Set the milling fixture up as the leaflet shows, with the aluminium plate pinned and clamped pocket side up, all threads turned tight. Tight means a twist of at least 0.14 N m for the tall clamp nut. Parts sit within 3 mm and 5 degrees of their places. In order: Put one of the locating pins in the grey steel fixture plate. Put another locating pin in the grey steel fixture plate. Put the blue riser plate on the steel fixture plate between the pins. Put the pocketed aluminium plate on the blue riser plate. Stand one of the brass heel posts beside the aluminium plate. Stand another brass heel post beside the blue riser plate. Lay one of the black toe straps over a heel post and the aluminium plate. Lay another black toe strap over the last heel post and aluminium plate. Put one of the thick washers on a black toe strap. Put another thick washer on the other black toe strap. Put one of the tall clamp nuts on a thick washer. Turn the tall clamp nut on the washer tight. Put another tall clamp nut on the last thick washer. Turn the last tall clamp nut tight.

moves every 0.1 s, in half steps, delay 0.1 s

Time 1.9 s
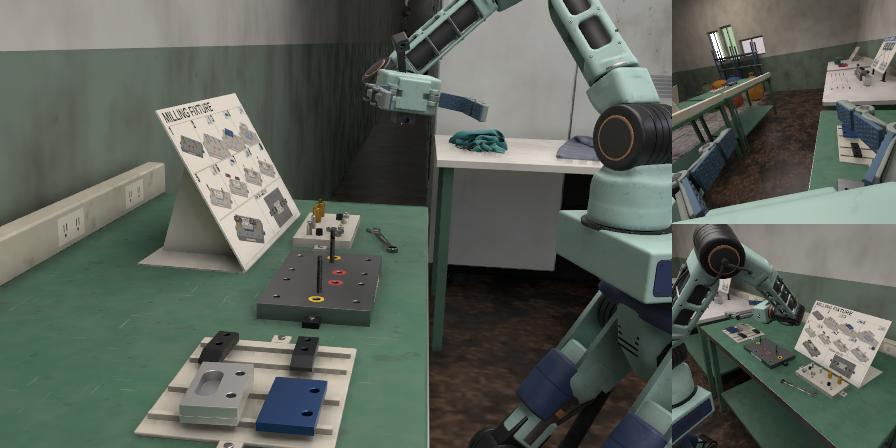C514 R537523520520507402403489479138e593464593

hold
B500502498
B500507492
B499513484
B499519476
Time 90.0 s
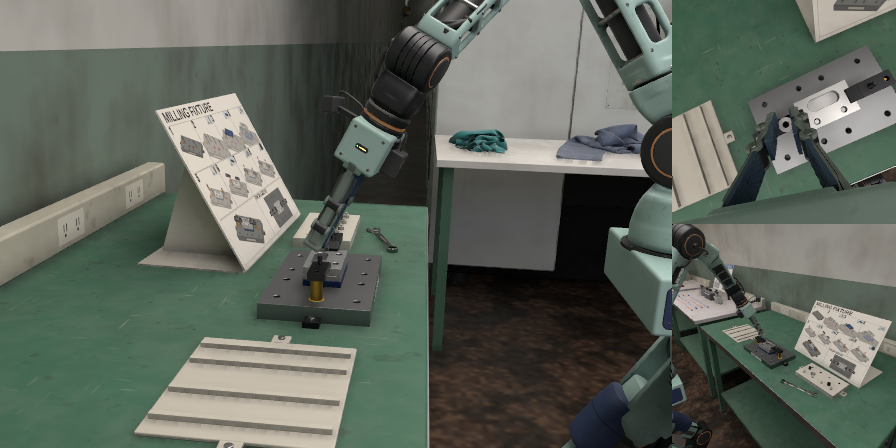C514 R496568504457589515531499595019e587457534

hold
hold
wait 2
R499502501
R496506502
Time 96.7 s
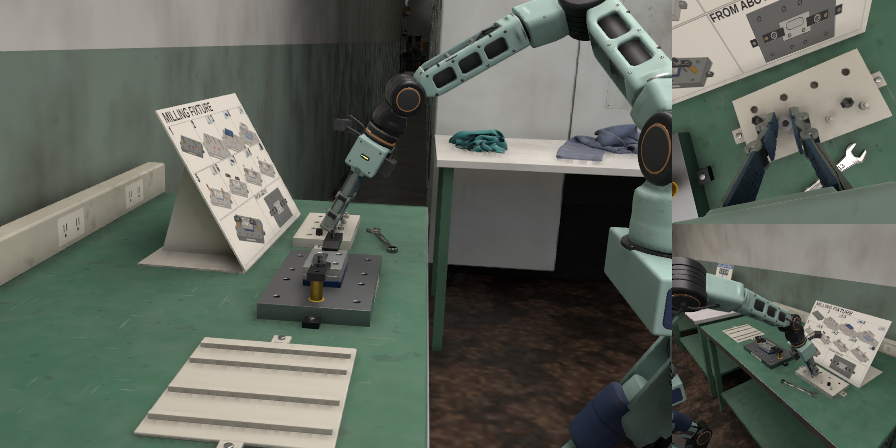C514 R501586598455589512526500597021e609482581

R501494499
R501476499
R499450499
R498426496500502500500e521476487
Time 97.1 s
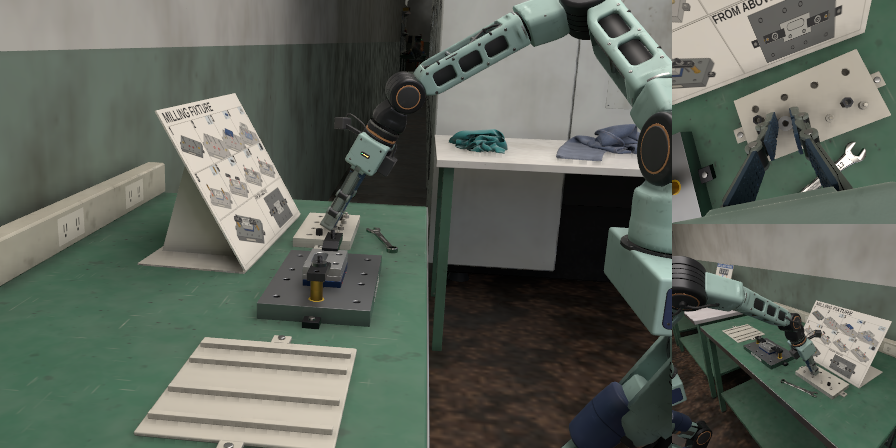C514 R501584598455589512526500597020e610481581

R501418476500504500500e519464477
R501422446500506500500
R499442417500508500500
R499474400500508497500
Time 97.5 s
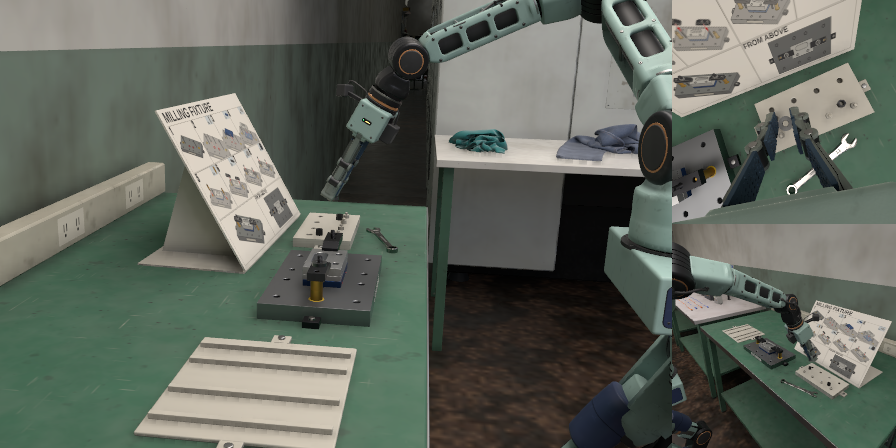C514 R501569595455588513528500596020e614473575

R498492391500508497500
R500500387499510499500
R501500388499510499500
R500502390499510499500e473470439
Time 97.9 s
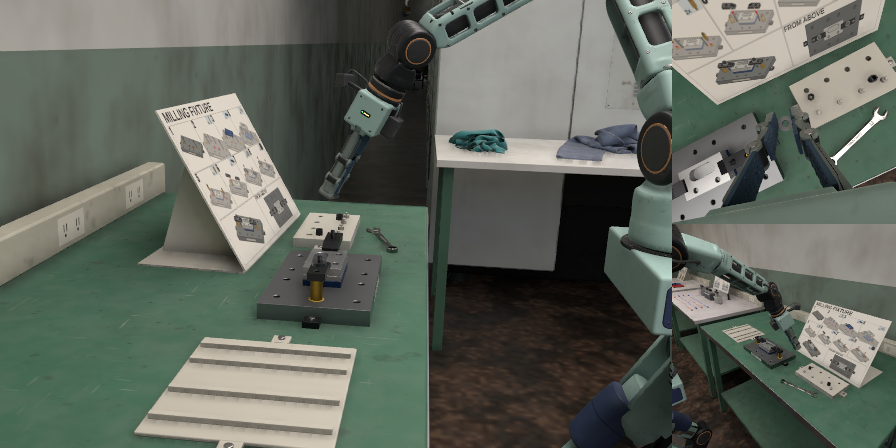C514 R501563569457589517536499593020e609461560

R500504398e474480448
R499512408499504501500e476486458
R501518432
R499524460499500499500
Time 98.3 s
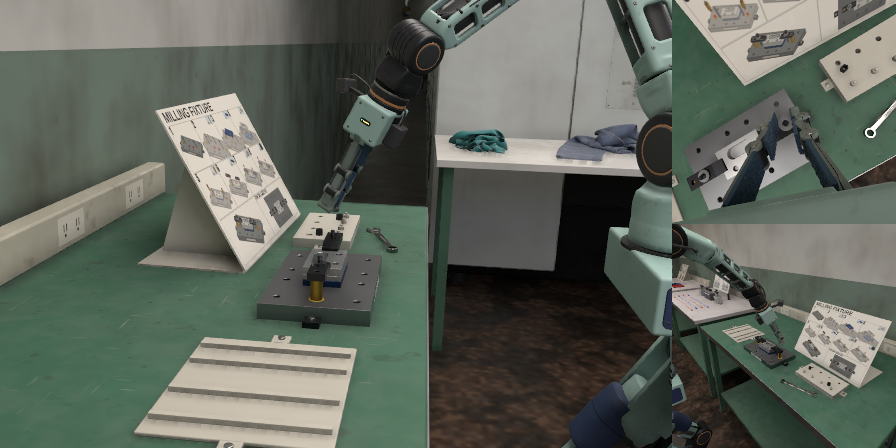C514 R501564547458589520541499591020e603455547

R498520484
R498510496
R501502499
hold
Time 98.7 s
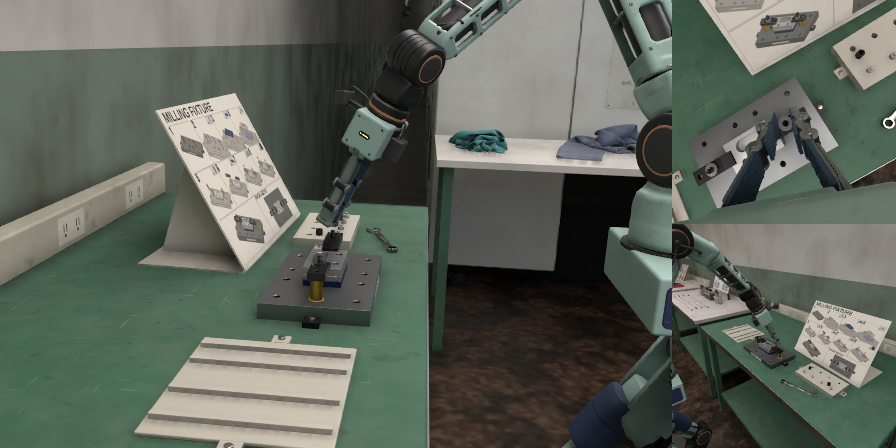C514 R500568541458589519541500591020e600456546

hold
R500502500
R503506500
R503508500501500501500
R503508500
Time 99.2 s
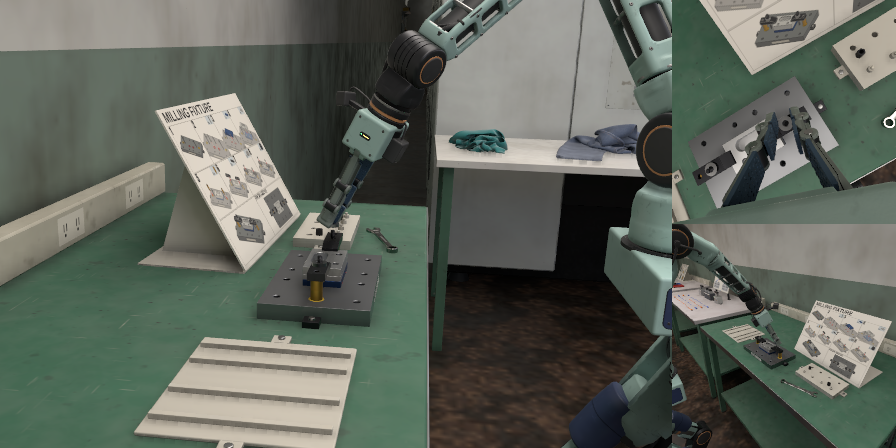C514 R501568541458589519541500591020e600456546

R501506499
R500508500
R500510500
R500510500
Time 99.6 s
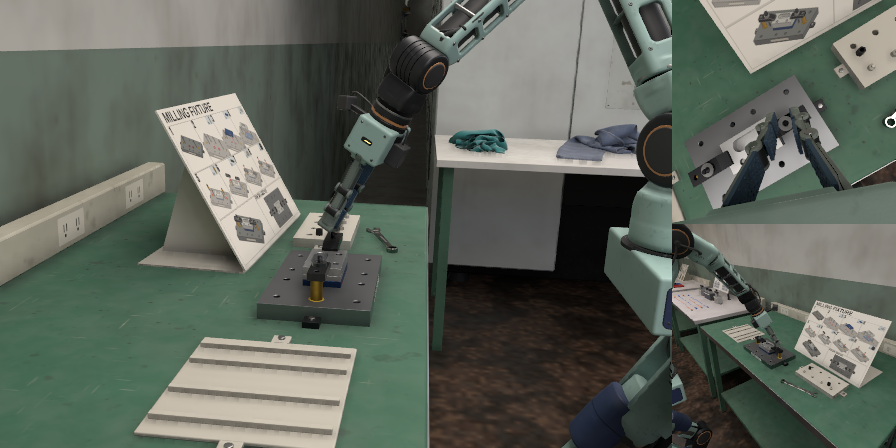C514 R501570541458588520541499591020e599456545

R500510500
R500510500
R500508500
R500508500
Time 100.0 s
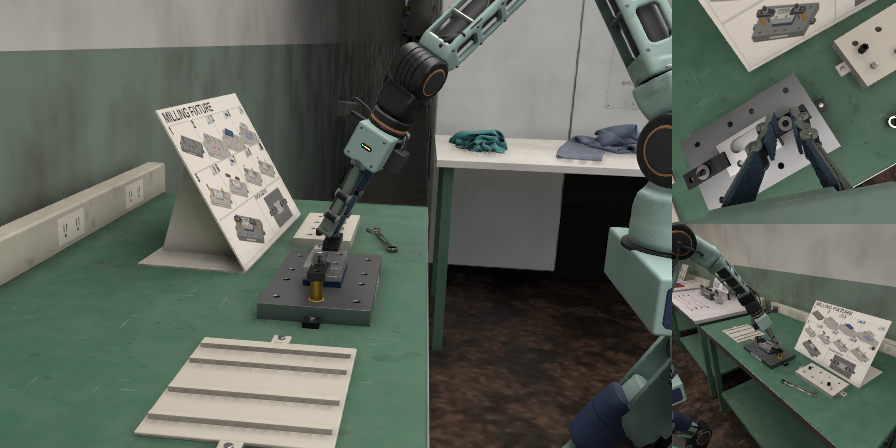C514 R501572541458588520541499591020e598456545

R500508500
hold
hold
R500500500
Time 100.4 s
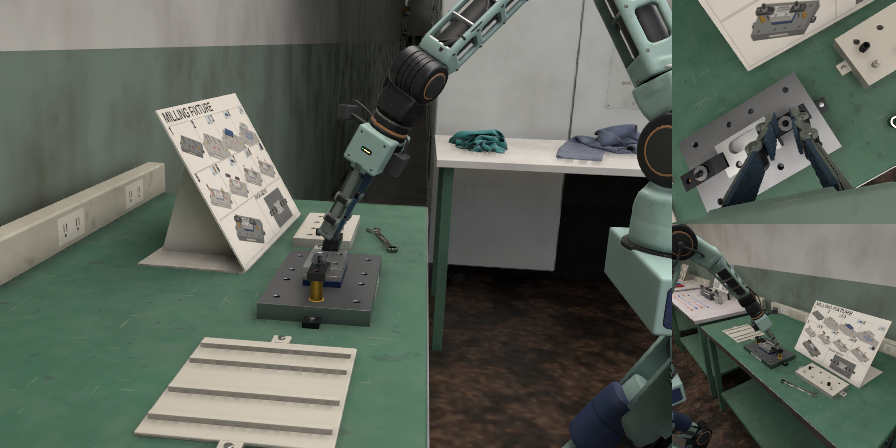C514 R501573541457588520541499591020e597457545

hold
hold
hold
R500500500500500500510
R500500500500500500508
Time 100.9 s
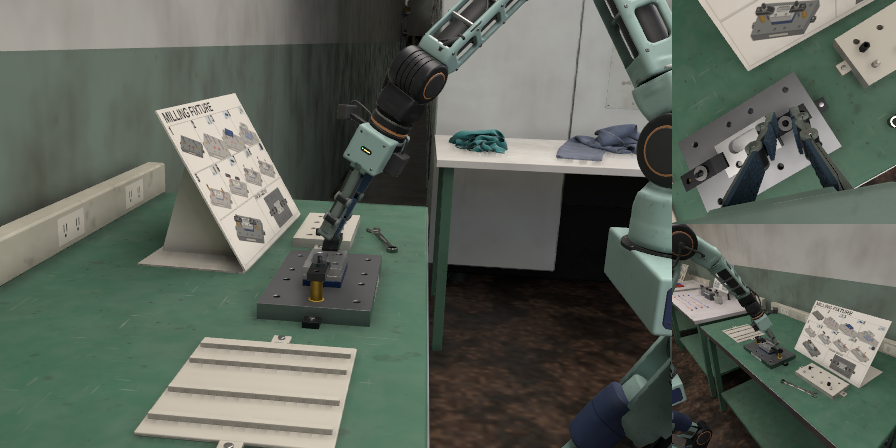C514 R501573541458588520541499591020e597457546

hold
hold
R499496504
R499480510500502500500
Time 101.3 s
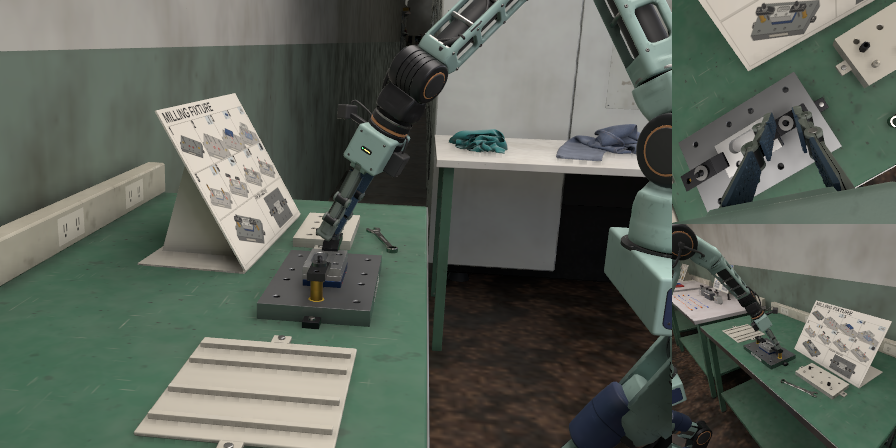C514 R501573541458588520541499591029e597457545

R496466521499512499500
R495468540496534493500
R494480553493554490500
R492492553491562489500
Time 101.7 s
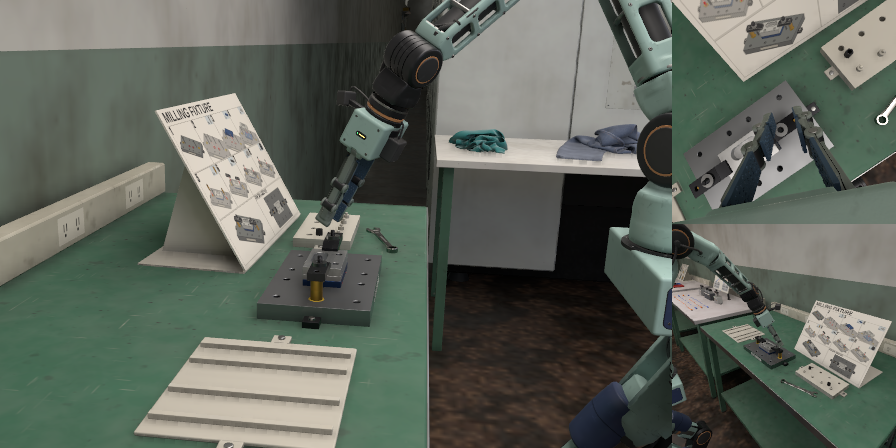C514 R501568546462590523552500585029e598456546

R493498548490566490500
R494502547488566492500
R494500547488566492500e457534520
R496500545487564493500
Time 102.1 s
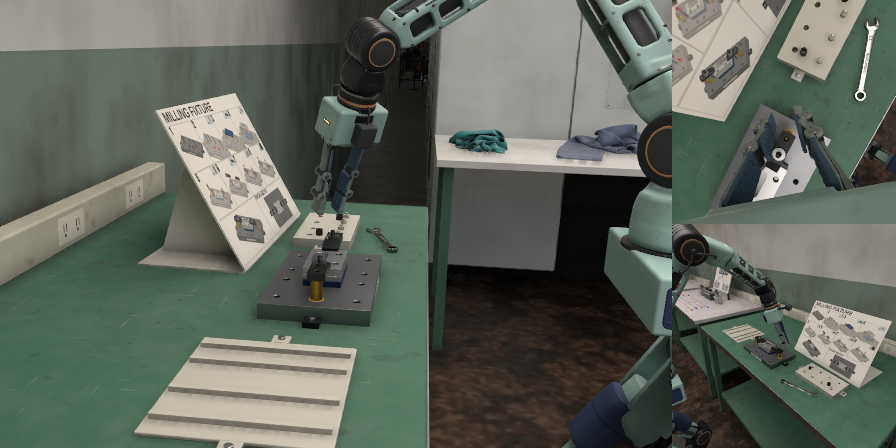C514 R499567557482594529586500551029e589461548

R496502545487564496500
R494500547487566499500
R493502545486566500500
R494502544486564500500
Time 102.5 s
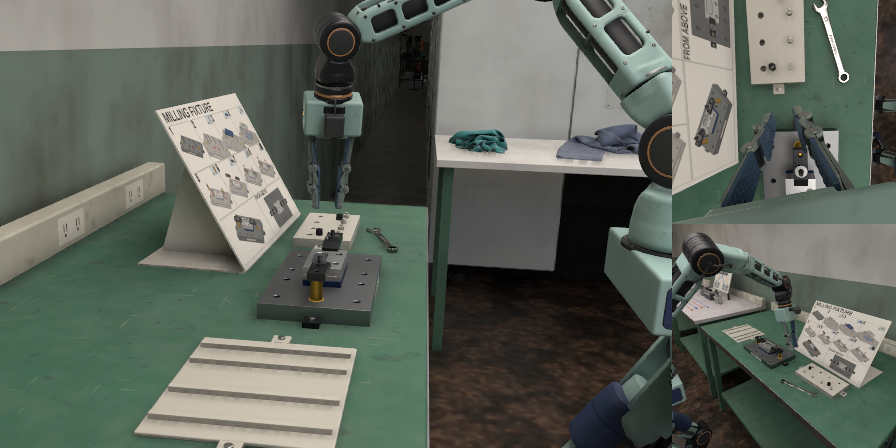C514 R498567567499597524600500503029e581469552

R493502545486566503500
R493504545487566507500
R493508545489564509500e497524527
R493510545490564510500e499524527
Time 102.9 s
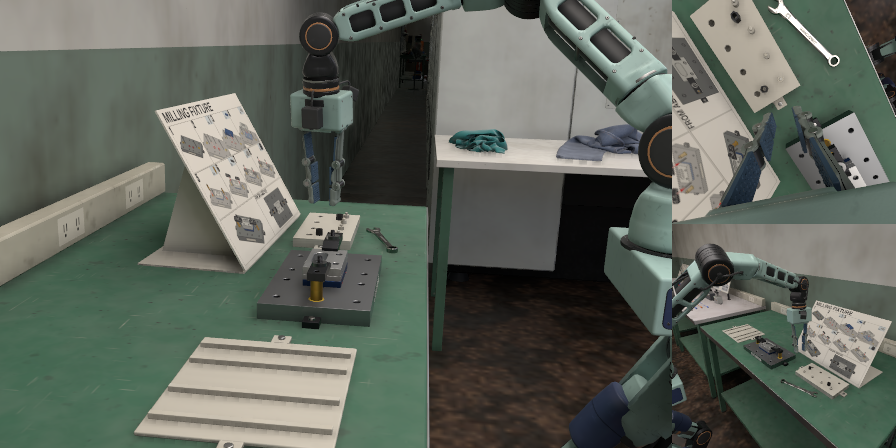C514 R497567577506599511589500455029e577475556

R494522544489564509500
R494534541490558507500
R493544537493544507500
R495544523499522504500
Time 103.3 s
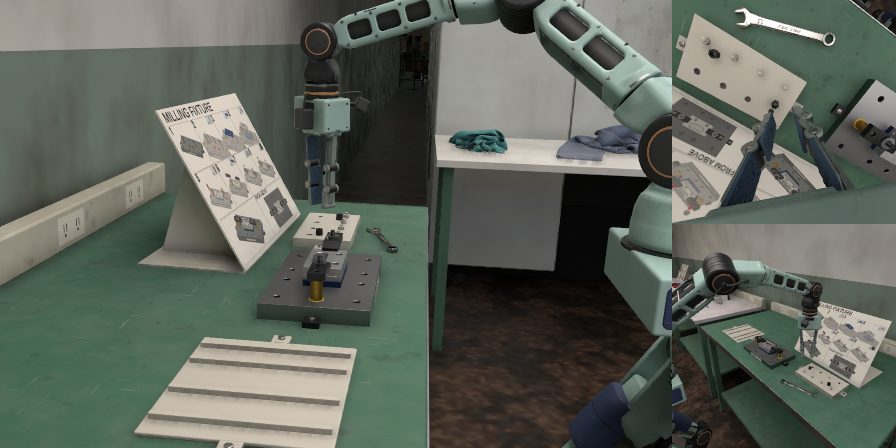C514 R496572587503600501558500418029e576481562

R499534507
R500516500500500500500
hold
hold
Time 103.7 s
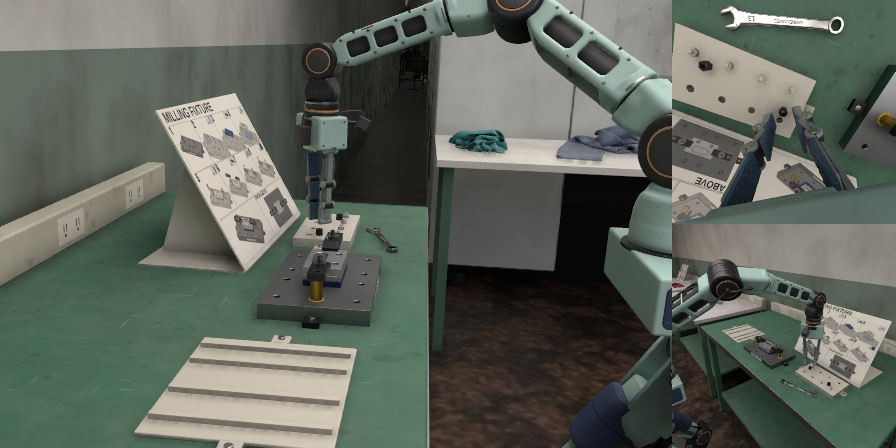C514 R495580590501600500549499413029e575485564

R500500500
R500504500501500501496
R499512501
R499518501
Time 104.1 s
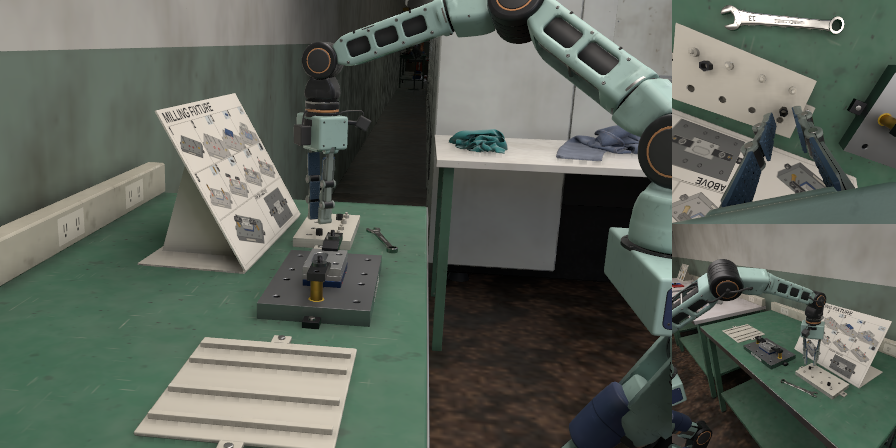C514 R495580590501600500549500413028e575484564

R499526499
R499526499
R500522500
R501514501
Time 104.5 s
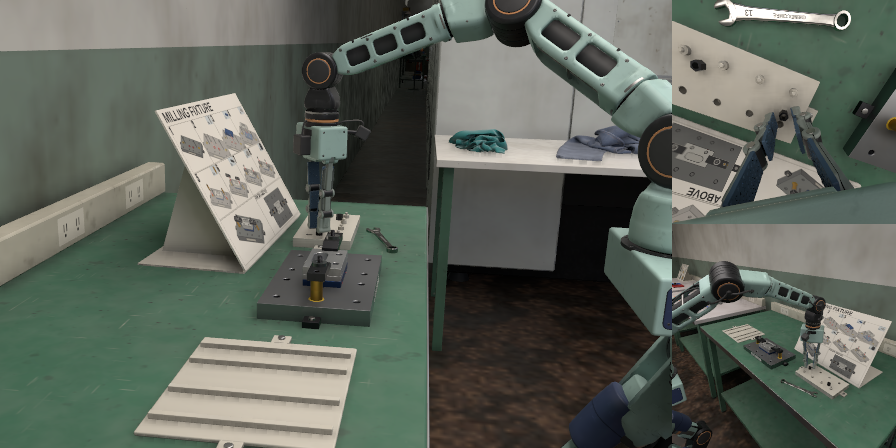C514 R495585590500600500549500413025e574486565

R501506501
hold
hold
R500500500500500500475
hold
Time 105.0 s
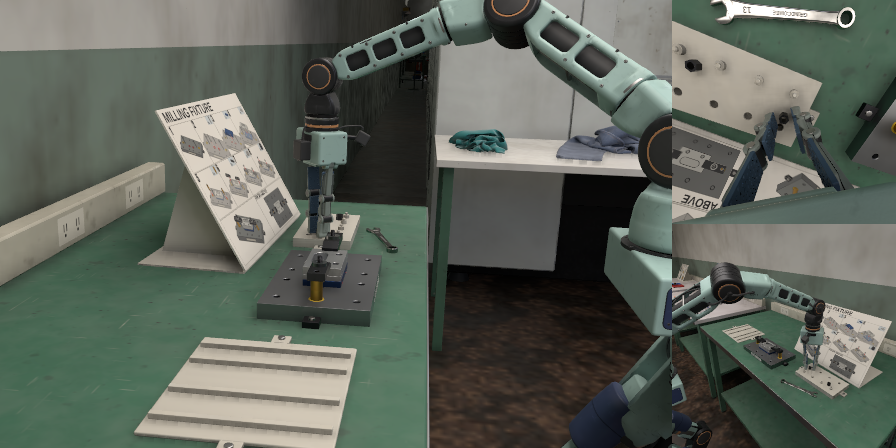C514 R495586590500600500549500413025e574487565

hold
hold
R500500500
hold
